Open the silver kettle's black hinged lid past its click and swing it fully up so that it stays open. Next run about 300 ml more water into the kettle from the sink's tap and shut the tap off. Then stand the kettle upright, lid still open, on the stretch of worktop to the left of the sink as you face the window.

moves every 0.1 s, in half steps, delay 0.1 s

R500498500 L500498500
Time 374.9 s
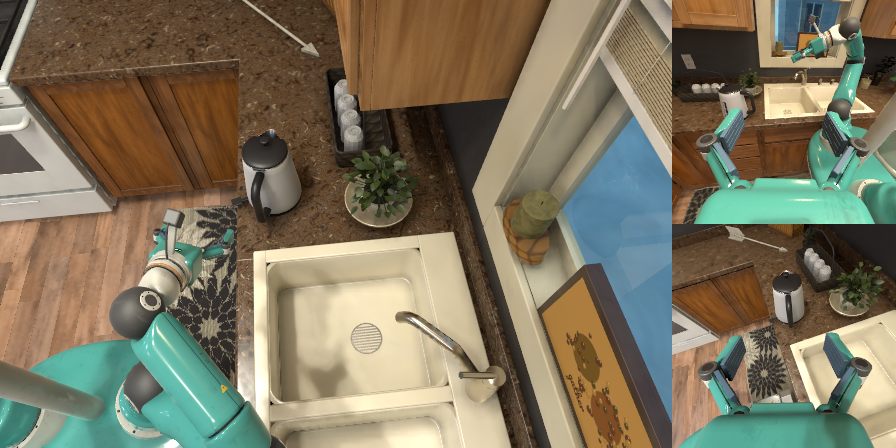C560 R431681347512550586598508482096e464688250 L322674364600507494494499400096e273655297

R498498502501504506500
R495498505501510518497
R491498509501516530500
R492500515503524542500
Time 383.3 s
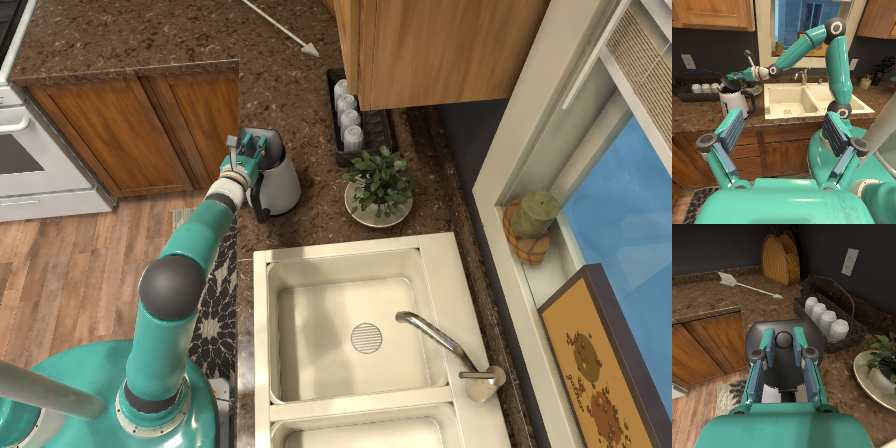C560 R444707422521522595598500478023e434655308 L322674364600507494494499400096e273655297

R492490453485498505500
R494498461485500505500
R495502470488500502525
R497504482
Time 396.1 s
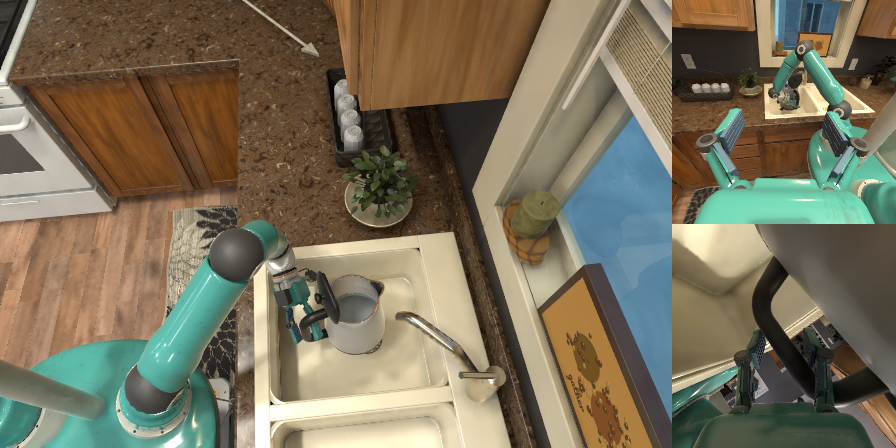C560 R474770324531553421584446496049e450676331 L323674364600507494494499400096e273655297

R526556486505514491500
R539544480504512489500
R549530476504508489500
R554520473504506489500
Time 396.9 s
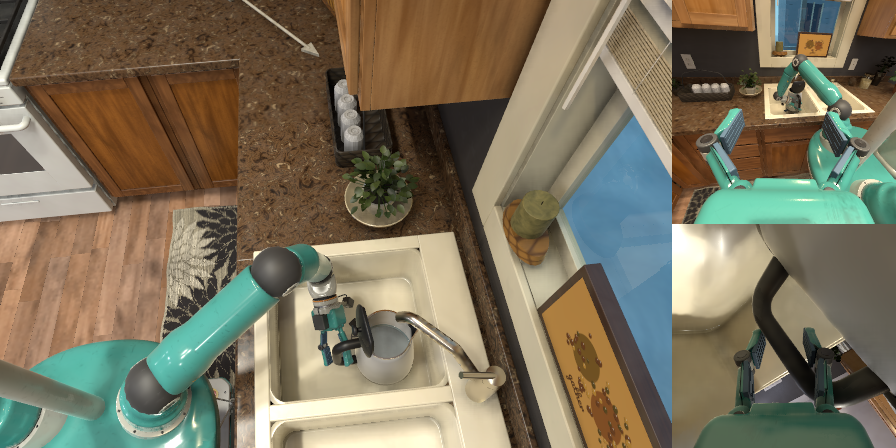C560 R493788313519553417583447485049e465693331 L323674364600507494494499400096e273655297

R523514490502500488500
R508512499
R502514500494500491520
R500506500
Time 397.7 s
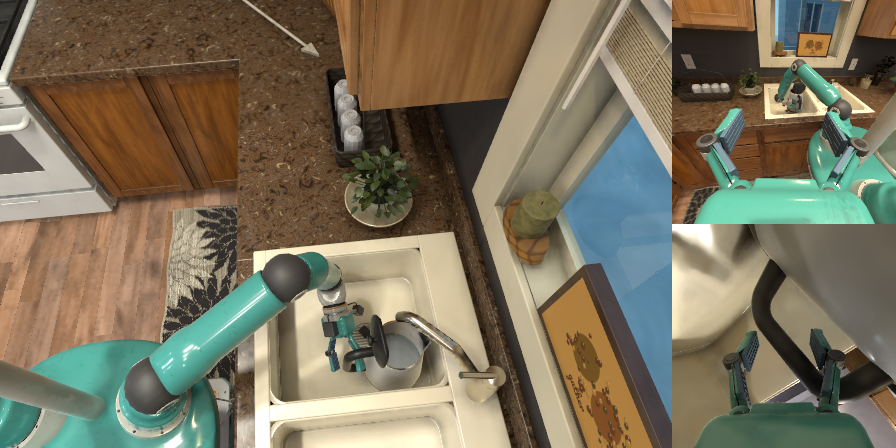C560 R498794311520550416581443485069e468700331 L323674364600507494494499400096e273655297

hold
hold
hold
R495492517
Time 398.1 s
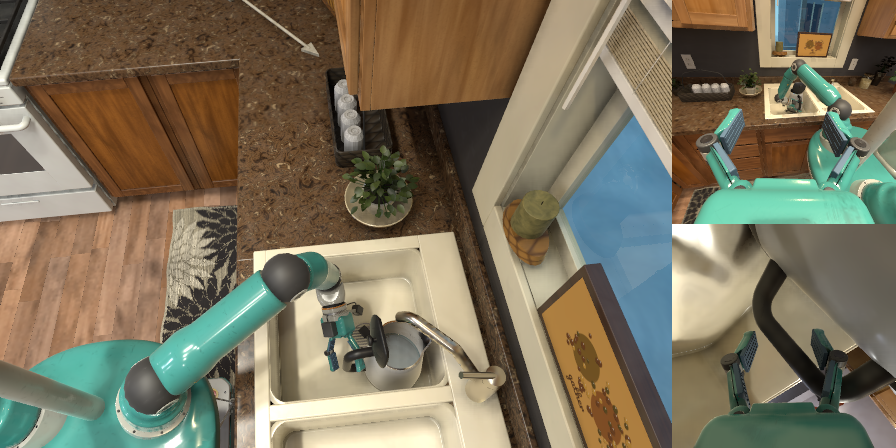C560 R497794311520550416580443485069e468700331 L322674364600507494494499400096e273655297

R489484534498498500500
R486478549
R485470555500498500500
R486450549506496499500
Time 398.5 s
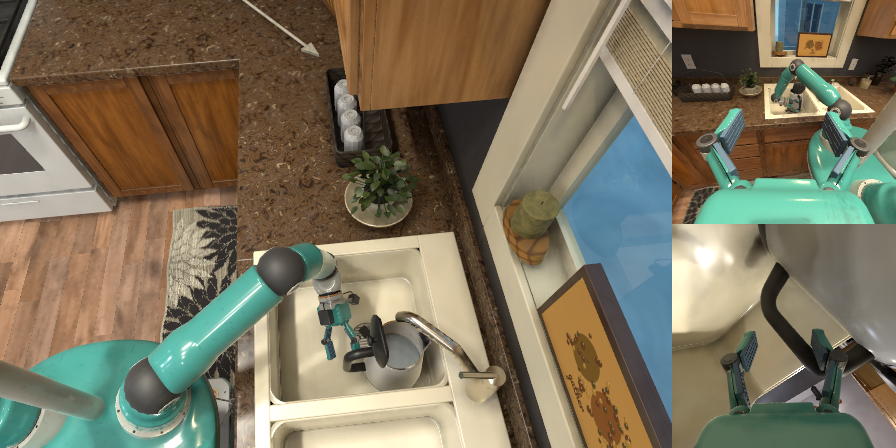C560 R495790320521550416581442487069e466700335 L322674364600507494494499400096e273655297

R488430536512490498496
R493410519520484497500
R499400506523482494494
R500396500527482492500
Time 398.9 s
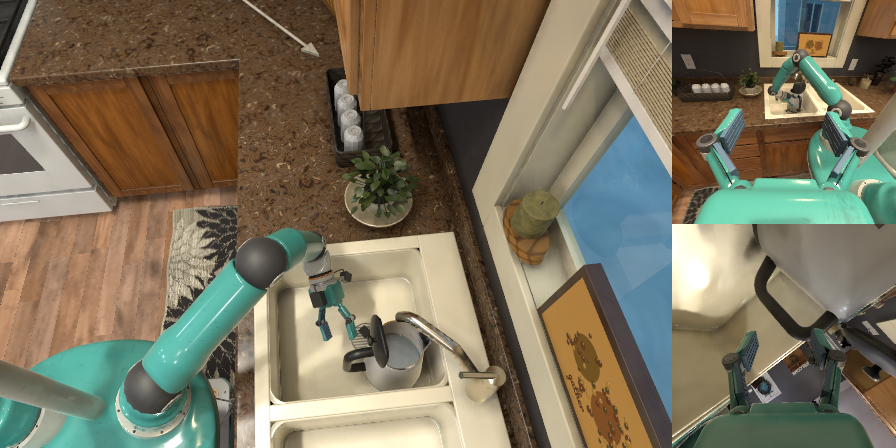C560 R493774327530558424581442488064e459686333 L322674364600507494494499400096e273655297

R500396502529482489500
R500400502530482487500
R500404502530484487496
R502406502530486485500
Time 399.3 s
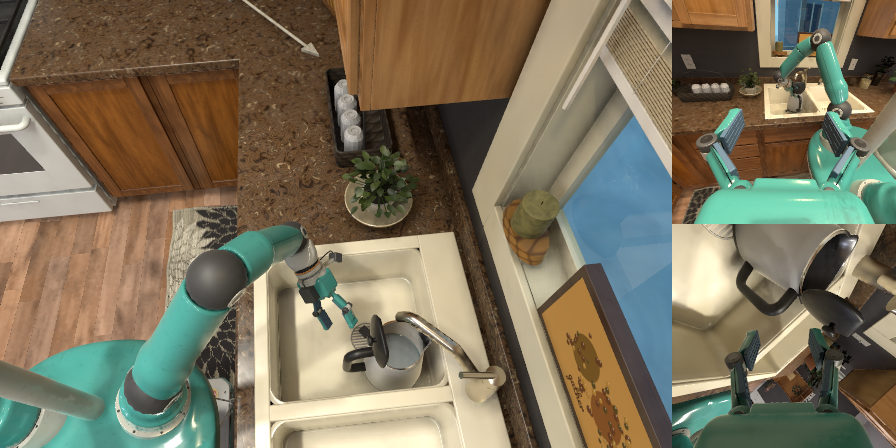C560 R493752327545569444577438485062e447664315 L322674364600507494494499400096e273655297

R508408499530486483497
R517412491530488483500
R529416481529492481496
R550428468523496478500
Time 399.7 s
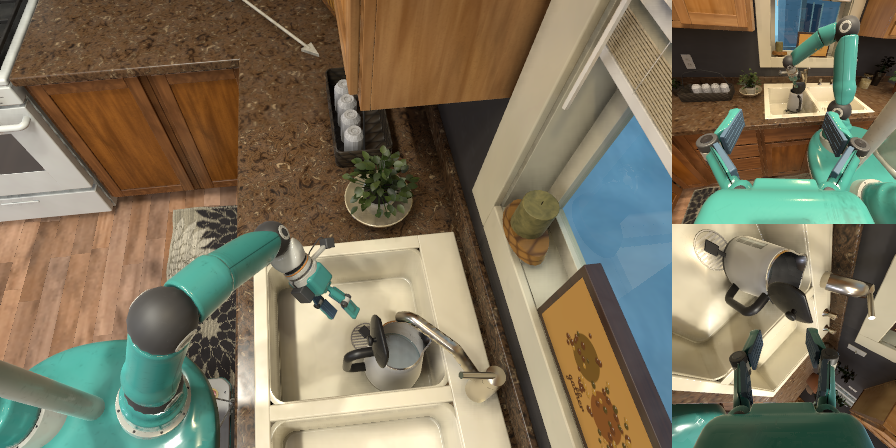C560 R496733326559573466570433477055e433652295 L322674364600507494494499400096e273655297

R568440455515500477496
R579456447507502481500
R584468444501504484496
R586474442497504484500
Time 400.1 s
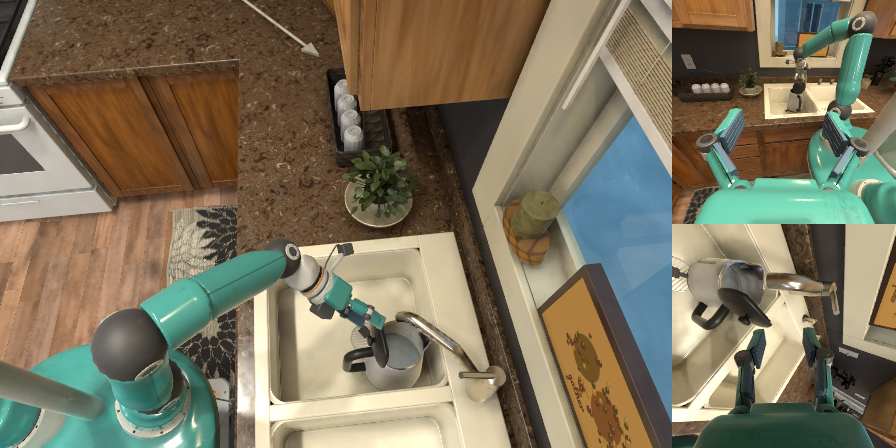C560 R510721316570566473560425471047e425650286 L322674364600507494494499400096e273655297

R586476440495504485496
R586480440494502487500
R586484444492500487500
R584498452
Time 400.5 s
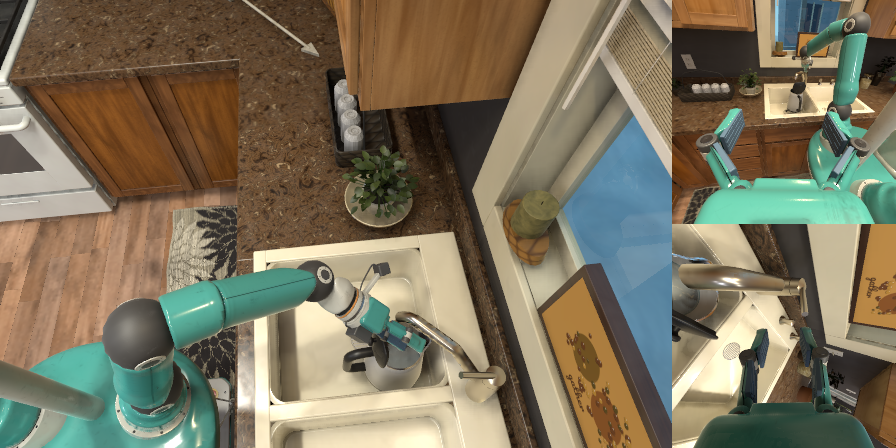C560 R529716303576558470551419472041e428650289 L322674364600507494494499400096e273655297

R575514464497500496500
R559518474
R538514484
R517506493
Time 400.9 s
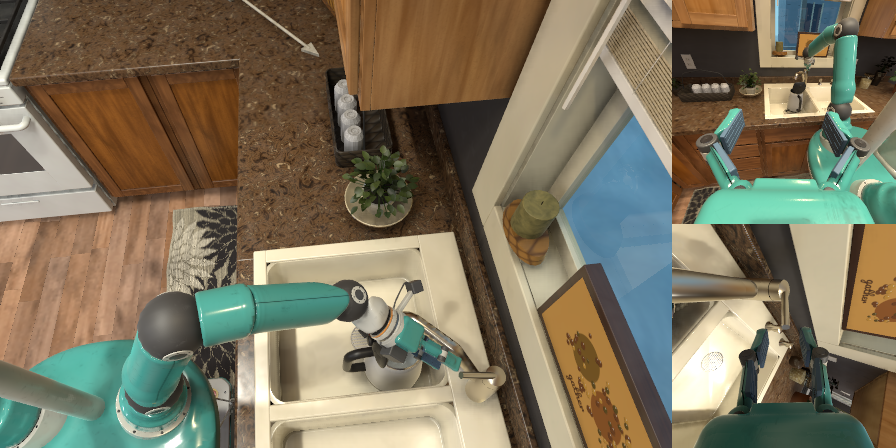C560 R543719295577555469549417474041e437654293 L323674364600507494494499400096e273655297

R506502497
hold
hold
hold
hold
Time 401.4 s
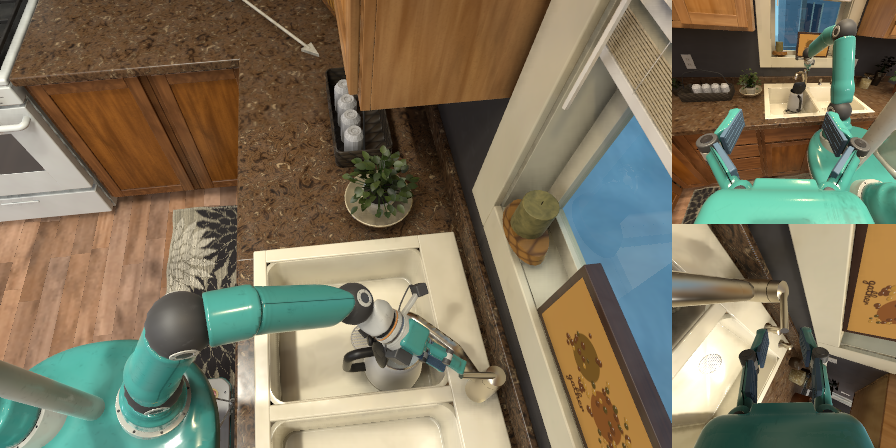C560 R545719295577555468549417474041e439655294 L322674364600507494494499400096e273655297

R512506496500500498497
R525516492500500498495
R533522489
R534524486500502498497
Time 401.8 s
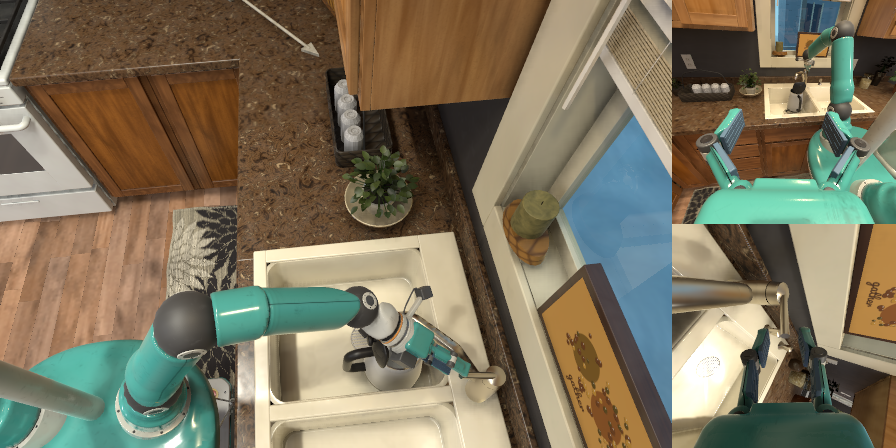C560 R548722294578555468548416474036e441656294 L322674364600507494494499400096e273655297

R531520489
R523514492
R511506494
hold
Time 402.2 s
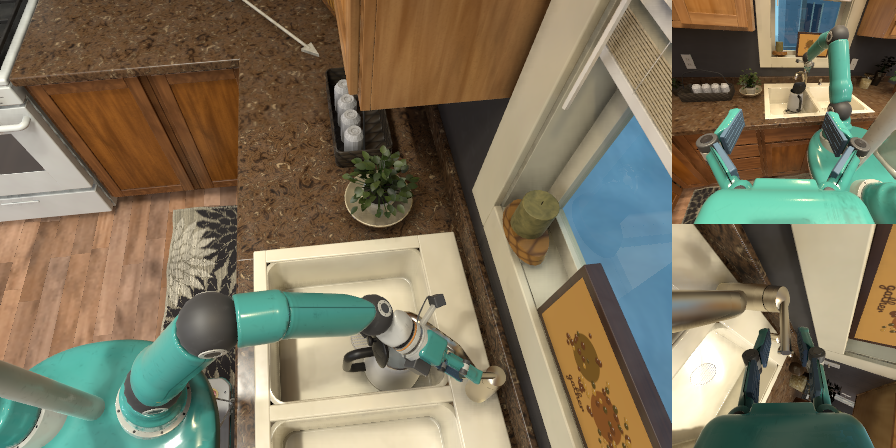C560 R554727292578554467547416474035e448660295 L323674364600507494494499400096e273655297

hold
R500496500502500500465
hold
R500498500
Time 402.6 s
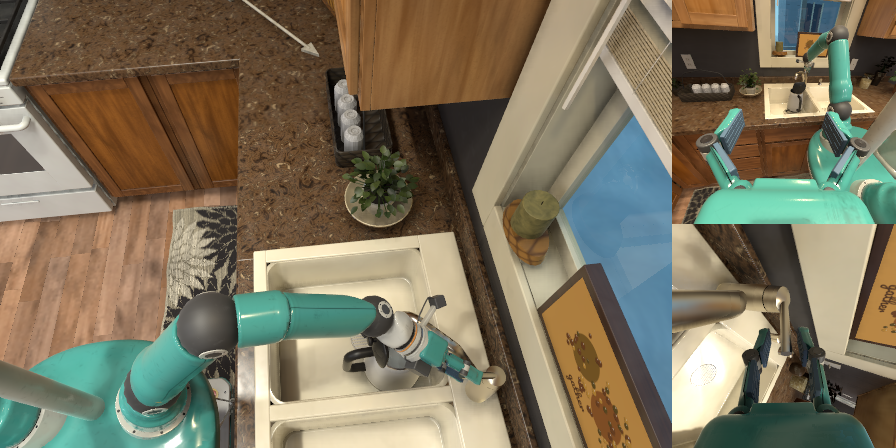C560 R554726291578554468547416473035e448660295 L322674364600507494494499400096e273655297

hold
hold
hold
hold
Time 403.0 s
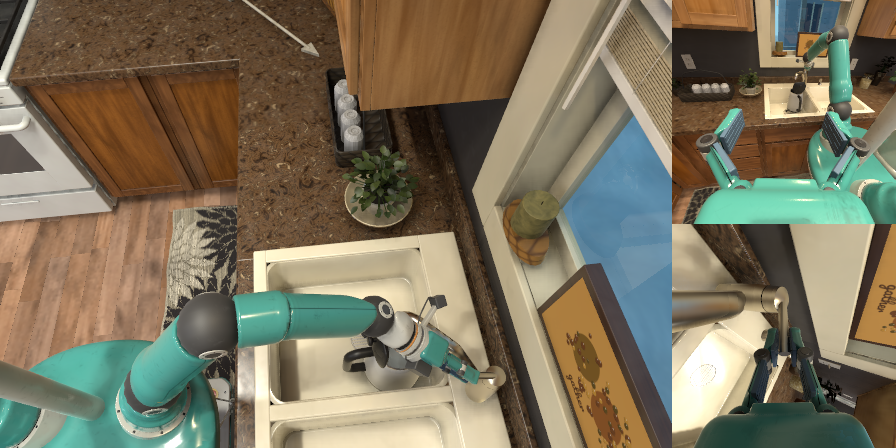C560 R554726291578554468547416473014e448660295 L322674364600507494494499400096e273655297

hold
R506492499498500512500
R512484500496500527500
R518480501495500533500
R520480501495500531500
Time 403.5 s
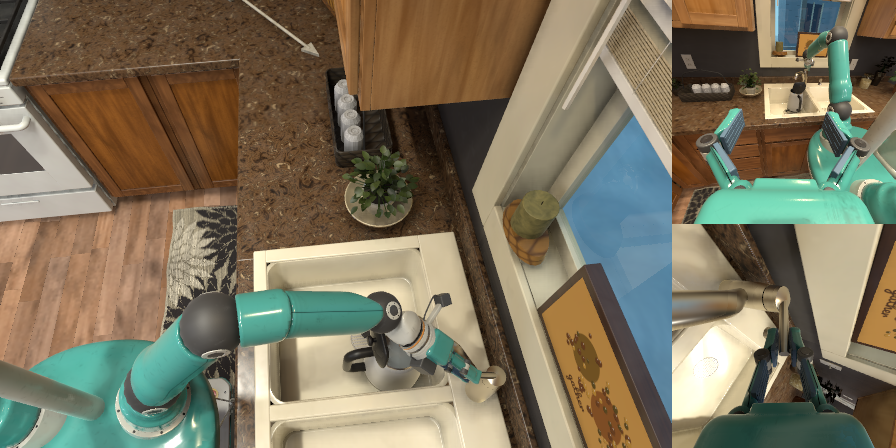C560 R555725292572562467556421474014e449661296 L322674364600507494494499400096e273655297

R522482500497500531500
R524484500497500531500
R522486500497500529500
R522488500496500527500
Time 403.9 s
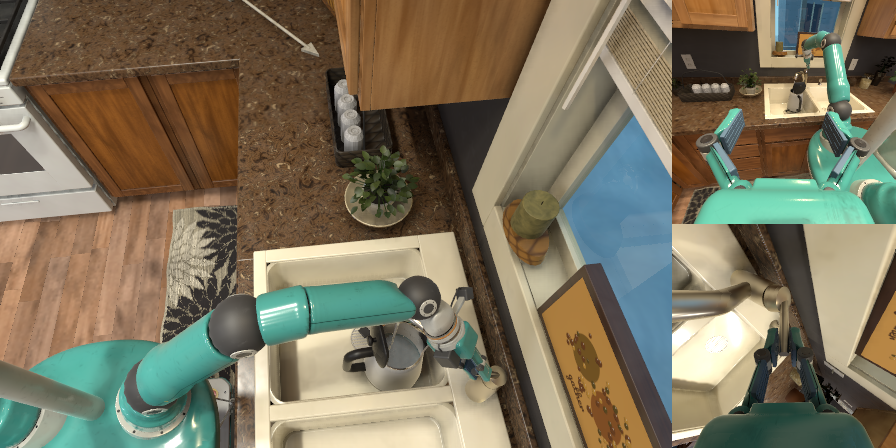C560 R560721292553578466575438475014e459669298 L322674364600507494494499400096e273655297

R518492501495500521500
R510496500498498511500
hold
hold
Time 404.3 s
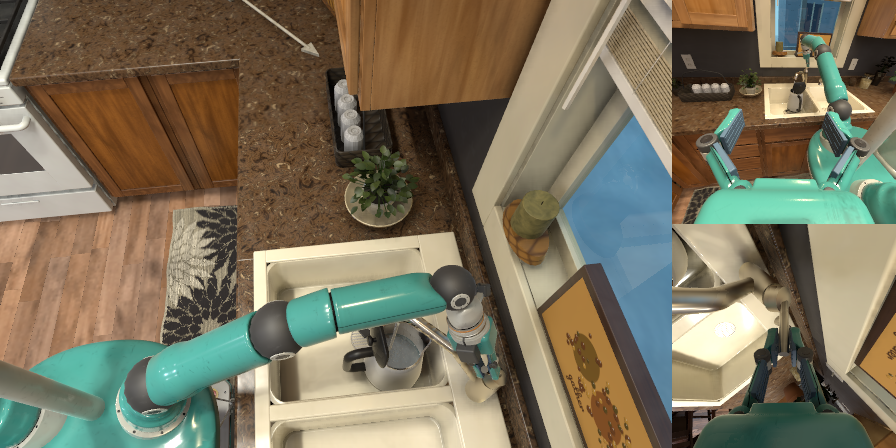C560 R563720292540584464584451477014e470681300 L323674364600507494494499400096e273655297

hold
hold
hold
hold
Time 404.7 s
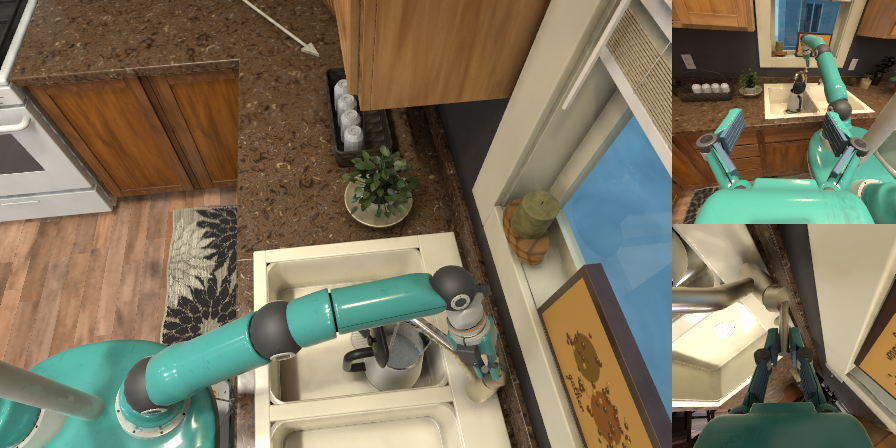C560 R563720292540584465584450477014e470681300 L322674364600507494494499400096e273655297

hold
hold
hold
hold
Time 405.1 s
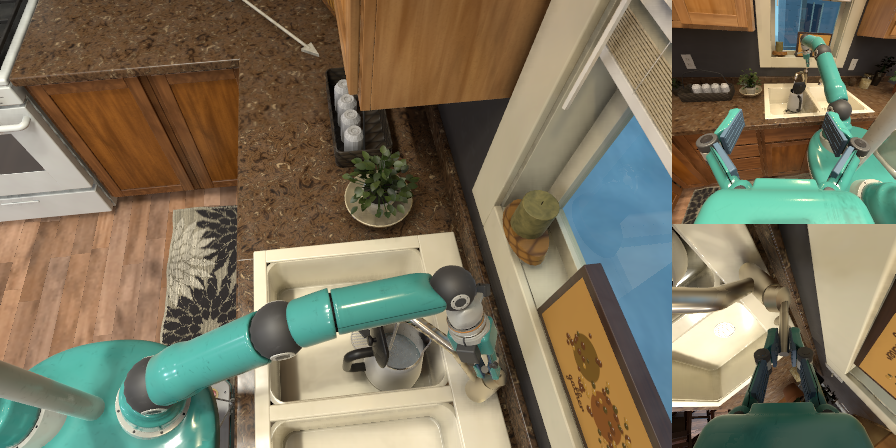C560 R563720292540584465584450477014e470681300 L322674364600507494494499400096e273655297

hold
hold
hold
hold
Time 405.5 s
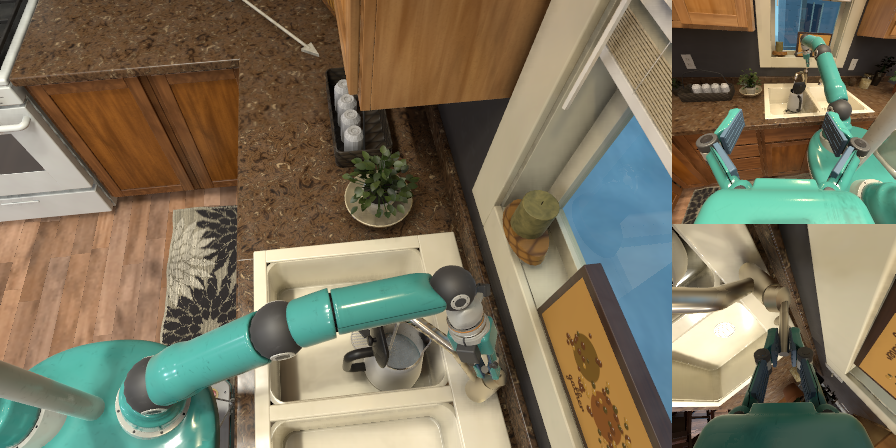C560 R563720292540584465584450477014e470681300 L322674364600507494494499400096e273655297

hold
hold
hold
hold
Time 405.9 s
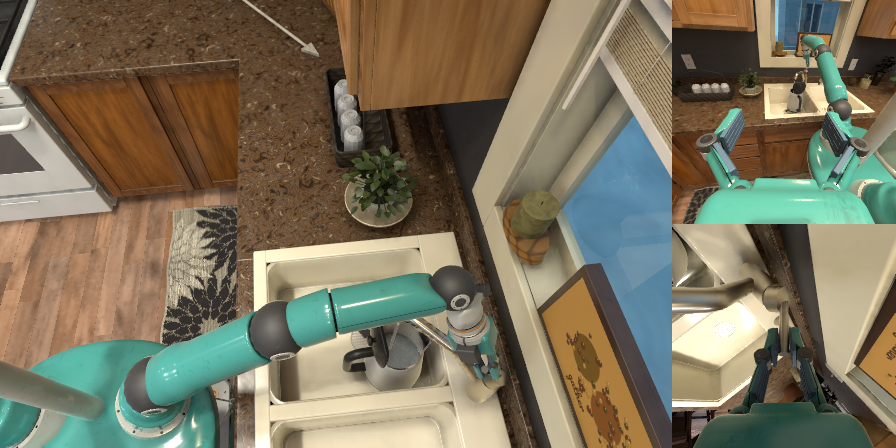C560 R563720292540584465584450477014e470681300 L322674364600507494494499400096e273655297

hold
hold
hold
hold
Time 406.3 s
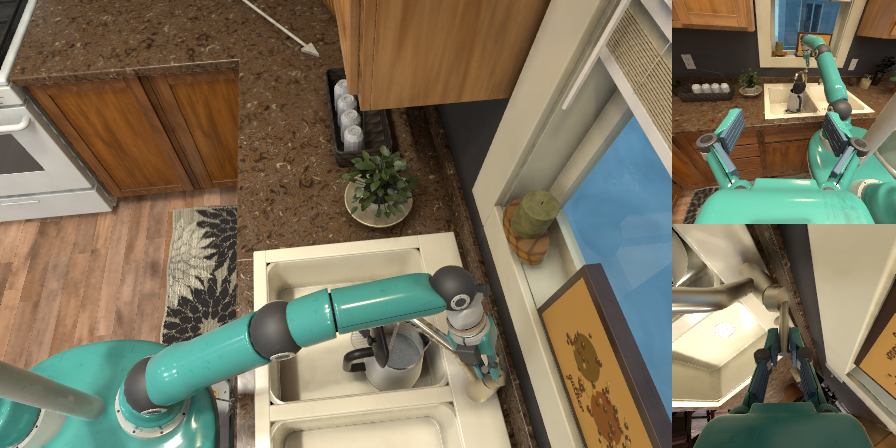C560 R563720292540584464584450477014e470681300 L322674364600507494494499400096e273655297

R502500498499500496500
R493504497500500486500
R487506496502500475500
R481510495503500471500
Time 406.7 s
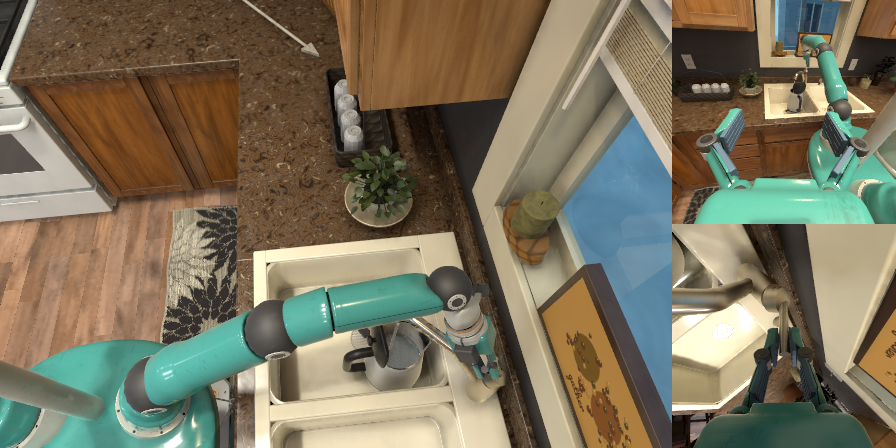C560 R562720292544582464581446477014e466677299 L322674364600507494494499400096e273655297

R481512495503502471500
R481512495503502469500
R481514495503500469500
R483516495503500469500
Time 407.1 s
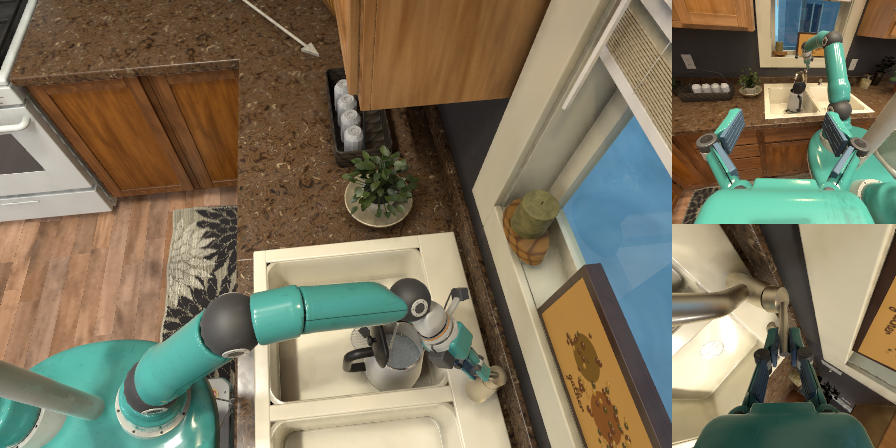C560 R558723292563570466566429475014e453664297 L322674364600507494494499400096e273655297

R485516494505502469500
R487514496504502475500
R493510497504500485526
R495506497503500493500
